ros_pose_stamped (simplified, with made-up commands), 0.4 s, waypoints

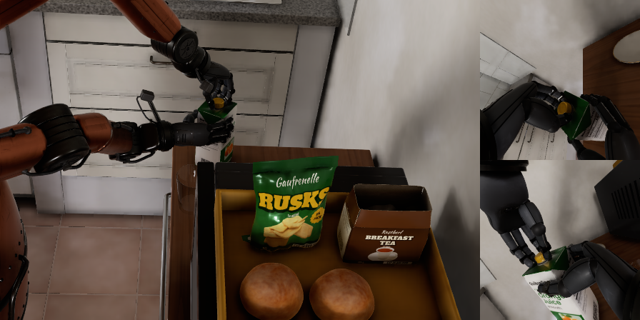R 557 348 1024, 55 81 -19, 84 -54 12, 59, tips 16 4 105, 17 76 105, 3 75 105, -10 75 102. L 560 357 1060, 4 -4 -100, -77 -64 -1, 17, tips 12 -25 103, 22 -54 105, 3 -56 105, -11 -51 102. Camera 463 -847 2019, 10 73 -68, 99 -5 9
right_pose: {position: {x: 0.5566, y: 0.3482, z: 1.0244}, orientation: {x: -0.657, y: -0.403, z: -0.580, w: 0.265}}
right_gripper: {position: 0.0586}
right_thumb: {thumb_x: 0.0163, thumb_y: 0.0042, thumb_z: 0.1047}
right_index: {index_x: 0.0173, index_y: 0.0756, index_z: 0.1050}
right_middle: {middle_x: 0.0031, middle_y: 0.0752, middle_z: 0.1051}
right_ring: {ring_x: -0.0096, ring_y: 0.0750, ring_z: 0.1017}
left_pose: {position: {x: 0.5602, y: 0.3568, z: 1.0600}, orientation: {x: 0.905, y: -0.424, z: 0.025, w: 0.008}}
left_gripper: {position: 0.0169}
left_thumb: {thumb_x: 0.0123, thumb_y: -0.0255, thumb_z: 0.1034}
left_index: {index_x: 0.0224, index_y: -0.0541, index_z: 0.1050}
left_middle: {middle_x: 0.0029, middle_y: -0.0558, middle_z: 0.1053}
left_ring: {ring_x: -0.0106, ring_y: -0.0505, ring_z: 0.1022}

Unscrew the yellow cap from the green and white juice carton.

right_pose: {position: {x: 0.5555, y: 0.3480, z: 1.0187}, orientation: {x: -0.661, y: -0.403, z: -0.575, w: 0.266}}
right_gripper: {position: 0.0435}
right_thumb: {thumb_x: 0.0162, thumb_y: 0.0500, thumb_z: 0.0917}
right_index: {index_x: 0.0174, index_y: 0.0484, index_z: 0.1010}
right_middle: {middle_x: 0.0028, middle_y: 0.0599, middle_z: 0.1029}
right_ring: {ring_x: -0.0096, ring_y: 0.0680, ring_z: 0.1017}
left_pose: {position: {x: 0.5596, y: 0.3588, z: 1.0575}, orientation: {x: 0.919, y: -0.394, z: 0.022, w: 0.005}}
left_gripper: {position: 0.0022}
left_thumb: {thumb_x: 0.0178, thumb_y: -0.0608, thumb_z: 0.0836}
left_index: {index_x: 0.0163, index_y: -0.0301, index_z: 0.0930}
left_middle: {middle_x: 0.0039, middle_y: -0.0398, middle_z: 0.0983}
left_ring: {ring_x: -0.0106, ring_y: -0.0513, ring_z: 0.1022}
